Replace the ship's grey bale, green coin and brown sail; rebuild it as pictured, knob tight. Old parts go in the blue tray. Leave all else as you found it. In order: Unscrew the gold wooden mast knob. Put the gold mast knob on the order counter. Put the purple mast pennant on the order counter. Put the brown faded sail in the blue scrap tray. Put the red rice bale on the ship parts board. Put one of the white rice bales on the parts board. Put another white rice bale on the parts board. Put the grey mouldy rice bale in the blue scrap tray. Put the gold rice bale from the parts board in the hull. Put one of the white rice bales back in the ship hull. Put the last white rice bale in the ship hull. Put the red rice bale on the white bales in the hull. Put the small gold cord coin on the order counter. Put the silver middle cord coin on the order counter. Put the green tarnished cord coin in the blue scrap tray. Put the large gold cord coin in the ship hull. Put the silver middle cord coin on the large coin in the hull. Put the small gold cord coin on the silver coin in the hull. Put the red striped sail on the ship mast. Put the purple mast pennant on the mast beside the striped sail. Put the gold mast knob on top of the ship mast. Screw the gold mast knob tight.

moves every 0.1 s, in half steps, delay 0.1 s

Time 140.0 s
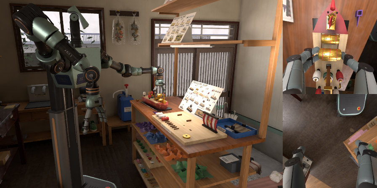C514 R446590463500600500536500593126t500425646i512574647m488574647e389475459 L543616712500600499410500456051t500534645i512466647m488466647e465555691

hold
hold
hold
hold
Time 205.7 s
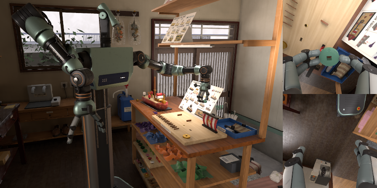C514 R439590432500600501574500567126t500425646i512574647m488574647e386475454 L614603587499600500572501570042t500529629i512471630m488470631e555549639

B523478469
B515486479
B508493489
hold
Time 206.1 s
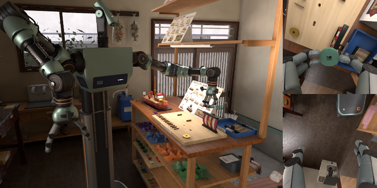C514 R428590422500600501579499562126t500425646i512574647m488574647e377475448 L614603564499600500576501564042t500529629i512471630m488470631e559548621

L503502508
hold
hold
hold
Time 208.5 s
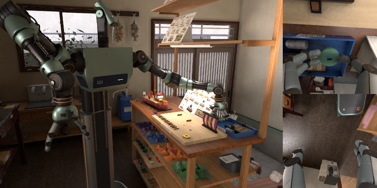C514 R429590423500600500579500562126t500425646i512574647m488574647e378475448 L643634588516599506466500594042t500530630i512471630m488470630e558564607

L496498501499500498500
hold
hold
hold
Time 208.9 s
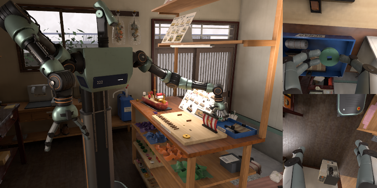C514 R429590423500600500579500562126t500425646i512574647m488574647e378475448 L643635588517598506466500594042t500530630i512471630m488470630e558564608

hold
L497496499
L497496499
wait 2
L499518498500498500500
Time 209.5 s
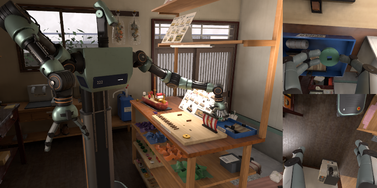C514 R429590423500600500579500562126t500425646i512574647m488574647e378475448 L643634588517598506466500594042t500530630i512471630m488470630e558564608

L503538497
L501550497
L499550498502500499500
L498542501
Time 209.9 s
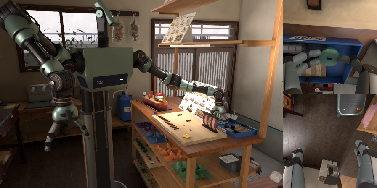C514 R429590423500600500579500562126t500425646i512574647m488574647e378475448 L643644587516599506465500594042t500530630i512471630m488470630e558567600

L498526501
L496512501
hold
hold
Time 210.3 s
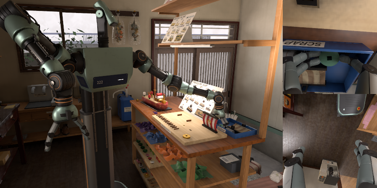C514 R429590423500600500579500562126t500425646i512574647m488574647e378475448 L643648587516598506465500594042t500530630i512471630m488470630e558568597

hold
Lt500499500i500501500m500501500
Lt500501500i500501500m500501500
Lt500502500i500498500m500498500
Lt500502500i500497500m500497501
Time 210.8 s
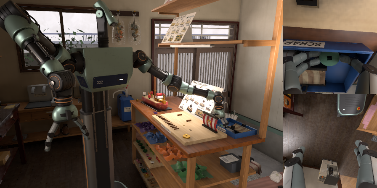C514 R429590423500600500579500562126t500425646i512574647m488574647e378475448 L643648587516598506465500594044t500531630i512471630m488470631e558568597

hold
Lt500501500m500499500
hold
hold
L498482501
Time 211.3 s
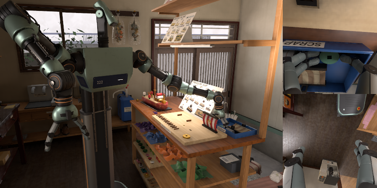C514 R429590423500600500579500562126t500425646i512574647m488574647e378475448 L643648587516598506465500594047t500532630i512468630m488468631e558568597

L498458501500502500500t500500499
L496430501501512502500
L492406496500528506500
L485392488501542508500
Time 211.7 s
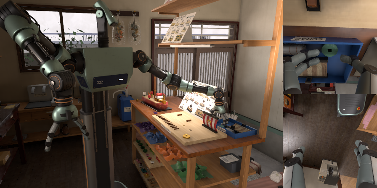C514 R429590423500600500579500562126t500425646i512574647m488574647e378475448 L643635587515599505475499597047t500532629i512468630m488468631e558564605

L475394477501546508500
L460404463502548506500
L443420450502550506500
L427442440501550508500
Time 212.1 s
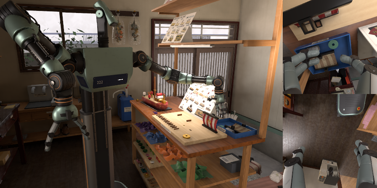C514 R429590423500600500579500562126t500425646i512574647m488574647e378475448 L635616579513599502509496600047t500532629i512468630m488468631e558555617

L415464436501552508500
L411486435500550506500
L407500436500548506500
L405512437500548506500
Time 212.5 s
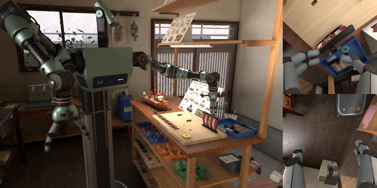C514 R429590423500600500579500562126t500425646i512574647m488574647e378475448 L617612565509600500544496590047t500532629i512468630m488468631e557550623

L406522441502548506500
L407528445502548506500
L406534447500548506500
L405538450501548504500
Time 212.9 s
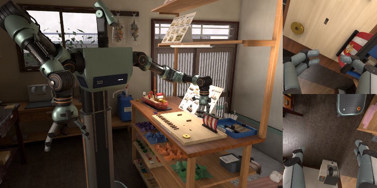C514 R429590423500600500579500562126t500425646i512574647m488574647e378475448 L598618553505600499572497569047t500532629i512468630m488468631e553560622

L406542452501548504500
L409546455501548504500
L413548460502548506500
L423544467502544506500
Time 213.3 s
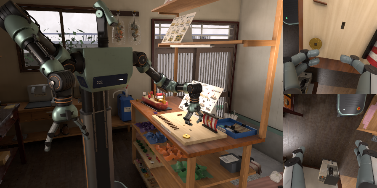C514 R429590423500600500579500562126t500425646i512574647m488574647e378475448 L579628544502600499592499540047t500532629i512468630m488468631e541579615

L443536475501536504500
L466524486501524502500
L485510494
hold
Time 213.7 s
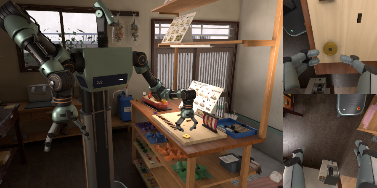C514 R429590423500600500579500562126t500425646i512574647m488574647e378475448 L570634540500600500598500522047t500532629i512468630m488468631e533587609

L501498502500500500500
hold
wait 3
L499500504
hold
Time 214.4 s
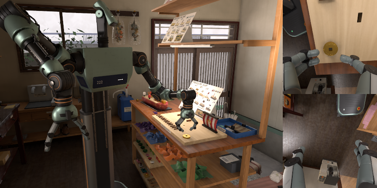C514 R429590423500600500579500562126t500425646i512574647m488574647e378475448 L571634540500600500598500522047t500532629i512468630m488468631e533587609

hold
hold
L501516502
L503534501
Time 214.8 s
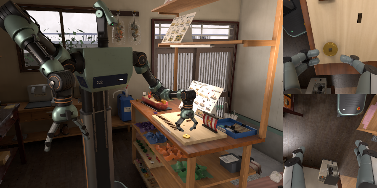C514 R429590423500600500579500562126t500425646i512574647m488574647e378475448 L571634540500600500598500522047t500532629i512468630m488468631e533588609

L501542502
L501540502
L499534503
L499524503
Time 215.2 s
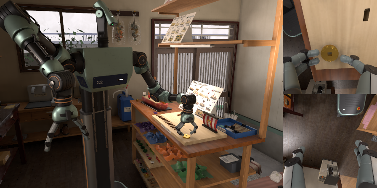C514 R429590423500600500579500562126t500425646i512574647m488574647e378475448 L571643540499600500598501522047t500532629i512468630m488468631e529591608

L499512503
hold
hold
Lt500496500i500505500m500505500
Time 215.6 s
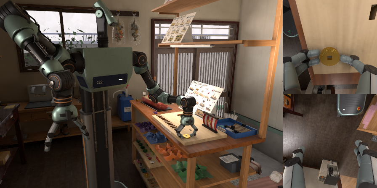C514 R429590423500600500579500562126t500425646i512574647m488574647e378475448 L571645541500600500598500522047t500532629i512469630m488468630e528591607

hold
Lt500494500
Lt500498500i500500501m500499500
Lt500497499i500501500m500501500
L499498503
hold
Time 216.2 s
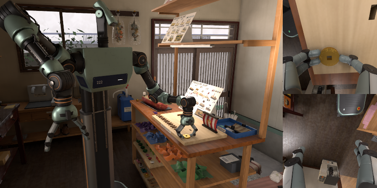C514 R429590423500600500579500562126t500425646i512574647m488574647e378475448 L571645541500600500598500522042t500530629i512471630m488470630e528591607

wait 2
L498498501
L498494501
L500490500
L499482503
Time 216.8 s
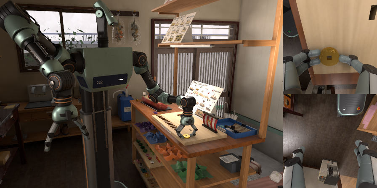C514 R429590423500600500579500562126t500425646i512574647m488574647e378475448 L571645541500600500598500522042t500530629i512470631m488470631e528591607

L495472504500502500500
L485456507500508500500
L470438510501514502500
L458424514499520504500
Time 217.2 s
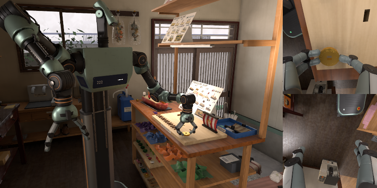C514 R429590423500600500579500562126t500425646i512574647m488574647e378475448 L569638541500600500598500518042t500530629i512470631m488470631e531588611

L451414519499522504500
L449410519500524506500
L451412517500524506500
L458426514500520506500
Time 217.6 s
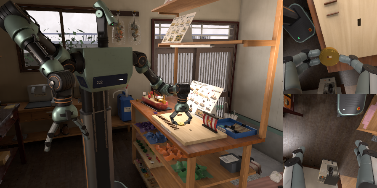C514 R429590423500600500579500562126t500425646i512574647m488574647e378475448 L559620544497600500600503502042t500530629i512470631m488470631e541576620

L468442513501516504500
L480464509501510502500
L489482504
L496496501499502503500
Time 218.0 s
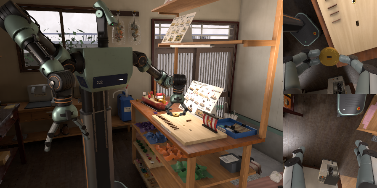C514 R429590423500600500579500562126t500425646i512574647m488574647e378475448 L553610546495600501600505492042t500530629i512470631m488470631e547567623

L499498503
hold
hold
hold
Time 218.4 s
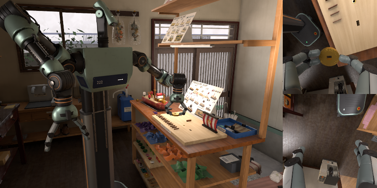C514 R429590423500600500579500562126t500425646i512574647m488574647e378475448 L553610547494600500599506491042t500530629i512470631m488470631e547566624

B498501502
B494505508
B486512517
B479518526
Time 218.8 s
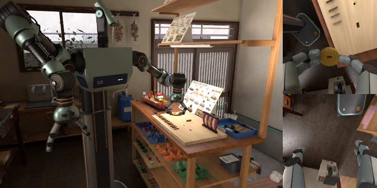C514 R432590425500600501577499564126t500425646i512574647m488574647e381475450 L553609551494600501600506494042t500530629i512470631m488470631e546565630

B471524534
B464528542
B459532549
B453536556
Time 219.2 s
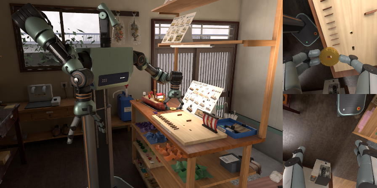C514 R448590445500600500569500572126t500425646i512574647m488574647e393475462 L553610585494600500600506505042t500530629i512470631m488470631e536565661

L499498503 B449539560
B446541563
B443542567
B443542568
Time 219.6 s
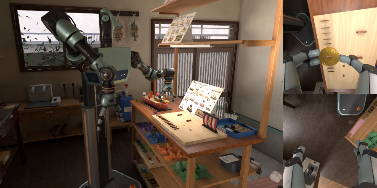C514 R467590476500600500555500584126t500425646i512574647m488574647e411475484 L546610633494600499597506524042t500530629i512470631m488470631e515566705

B443543568
B445542566
B446540564
B450538560
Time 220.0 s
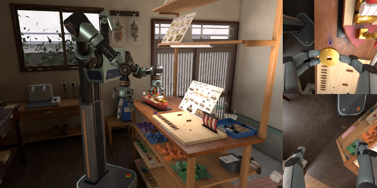C514 R481590514500600500537500593126t500425646i512574647m488574647e424475510 L527610684495600497591506542042t500530629i512470631m488470631e483566747

B455535553
B460532548
B465527543
B473521534
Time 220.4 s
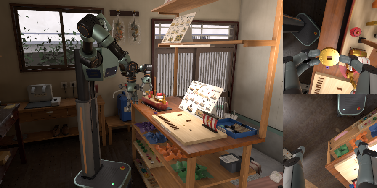C514 R486589543500600500523500597126t500425646i512574647m488574647e431475531 L507610717495600496584506555042t500530629i512470631m488470631e455566774

B479517526
B487511516
B494505507
hold
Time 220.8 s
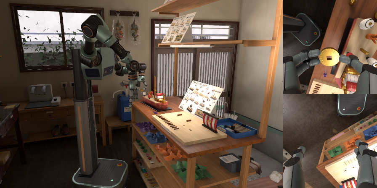C514 R486589554500600500518500598126t500425646i512574647m488574647e432475539 L498610729496600496581506559042t500530629i512470631m488470631e443566782

hold
hold
hold
hold
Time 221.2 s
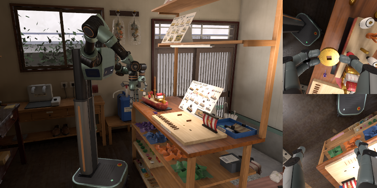C514 R487590553500600500518500598126t500425646i512574647m488574647e432475538 L499610728495600497581506559042t500530629i512470631m488470631e443566782

hold
Lt500498500i500503499m500502499
hold
hold
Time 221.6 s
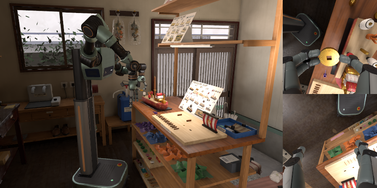C514 R487590553500600500518500598126t500425646i512574647m488574647e432475539 L499610728495600497581506559042t500530630i512471631m488470630e443566782

hold
L517496513496506495500
L541492526493514492500
L567486541494520489500
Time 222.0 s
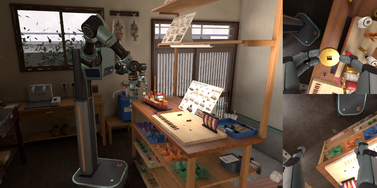C514 R487590553500600500518500598126t500425646i512574647m488574647e432475539 L503609731498600495583505555042t500530630i512471630m488471630e444559786

L584484548497524491500
L589490550504526492500
L586500547509526495500
L568508534511522501500
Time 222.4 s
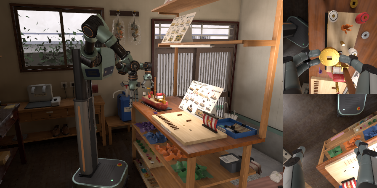C514 R487590553500600500518500598126t500425646i512574647m488574647e432475539 L521607741502600495592500539042t500530630i512471630m488471630e451567779

L547510520509516503500
L520506508507508502500
hold
hold
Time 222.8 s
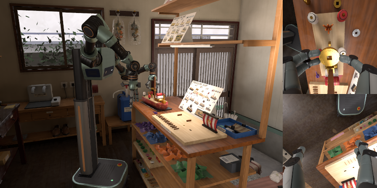C514 R487590553500600500518500598126t500425646i512574647m488574647e432475538 L528609743500600499595501532042t500530630i512471630m488471630e457575771

hold
L497518503502500499500
L496536508
L494546508
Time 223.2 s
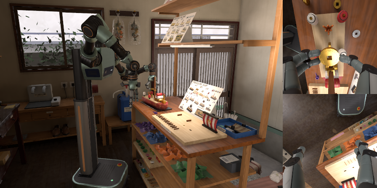C514 R487590553500600500518500598126t500425646i512574647m488574647e432475538 L527613744500600500595500532042t500530630i512471630m488471630e455577770

L494544508
L494542506
L497532503
L498522501
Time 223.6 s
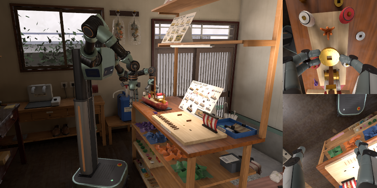C514 R487590553500600500518500598126t500425646i512574647m488574647e432475538 L527622745500600500595500532042t500530630i512471630m488471630e452579769

L497514499
L497516499
L498522501
L498528501
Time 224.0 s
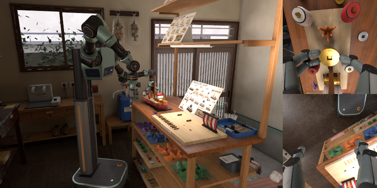C514 R487590553500600500518500598126t500425646i512574647m488574647e432475538 L527626745500600500595500532042t500530630i512471630m488471630e451581767

L498530501
L497528499
L498522501
L498512501
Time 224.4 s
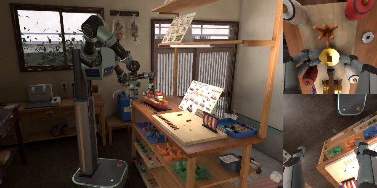C514 R487590553500600500518500598126t500425646i512574647m488574647e432475538 L527632745500600500595500532042t500530630i512471630m488471630e450584764

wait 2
Li500501500m500501500
Lt500499500
Lt500501500i500499500m500499500
Lt500502500i500498500m500498500
Lt500502500i500498500
hold
Lt500501500m500499501
Lt500501500i500499500m500499501
L498494501m500498501
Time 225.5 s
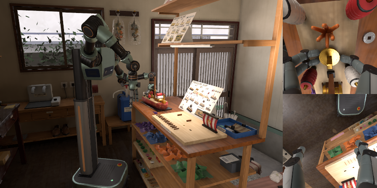C514 R487590553500600500518500598126t500425646i512574647m488574647e432475539 L527633745500600500595500532046t500532630i512469630m488469630e450584764

L498474501
L498450501m500499500
L501436504497494499500m500501499
L505438509496484499500
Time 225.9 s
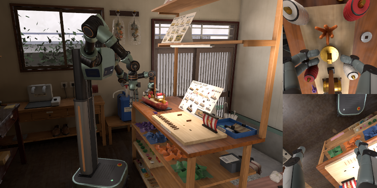C514 R487590553500600500518500598126t500425646i512574647m488574647e432475539 L527626745500600500595500532048t500533630i512469630m488468631e452580768

L520450527492462501500
L537462547490440501500
L550480561491428503500
L555496564493424504500
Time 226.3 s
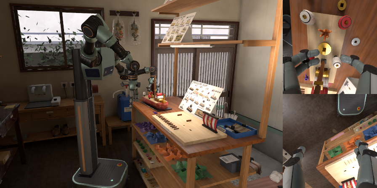C514 R487590553500600500518500598126t500425646i512574647m488574647e432475538 L533616752500600495579503561047t500533630i512469630m488468630e457572773

L558516559495422504500
L557534550499424504500
L555550538503424503500
L553560524506422504500
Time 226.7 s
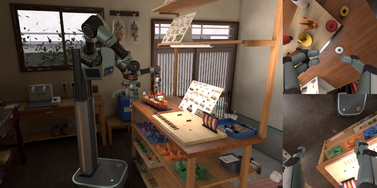C514 R487590553500600500518500598126t500425646i512574647m488574647e432475538 L545621764500600492535508593047t500533630i512469630m488468630e467574766

L546568510508424504500
L536566501511432502500
L524558496511444501500
L511540496508460499500
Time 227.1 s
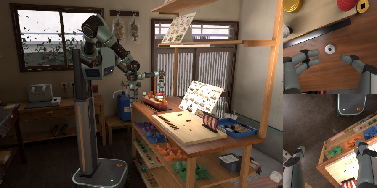C514 R487590553500600500518500598126t500425646i512574647m488574647e432475538 L554635766500600497483503598047t500533630i512469630m488469630e476576755

L501522497506478500500
hold
hold
hold
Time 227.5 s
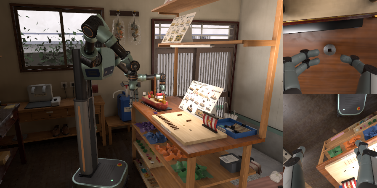C514 R487590553500600500518500598126t500425646i512574647m488574647e432475538 L555639766500600500469499595047t500533630i512469630m488469630e477577753

L500516500499500498500t500497499i500502500m500502500
L500534500t500499500i500501500m500501500
L498542501t500498500i500502500m500502500
L498540501500500500500i500503500m500503500
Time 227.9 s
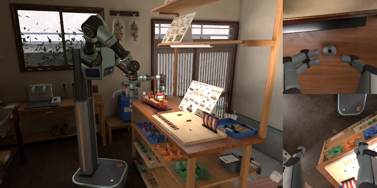C514 R487590553500600500518500598126t500425646i512574647m488574647e432475538 L556644766500600500469500595045t500531629i512470630m488470630e478577751

L498532501i500501500m500501500
L497522499t500499500
L496510501
L498502501
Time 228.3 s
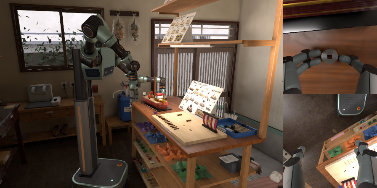C514 R487590553500600500518500598126t500425646i512574647m488574647e432475538 L556651766500600500469500595042t500530629i512471630m488471630e479577749

hold
hold
Lt500496500i500504500m500504500
Lt500495500
Li500505500m500505500
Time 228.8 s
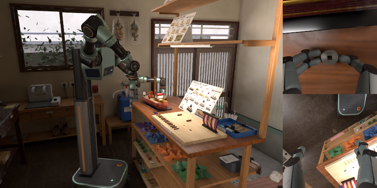C514 R487590553500600500518500598126t500425646i512574647m488574647e432475538 L556651766500600500469500595039t500528629i512472630m488472630e479577749

Lt500497500i500504500m500504500
Lt500502500i500500501m500500501
Lt500500499i500501500m500501500
L498498501
Lt500497499m500502499
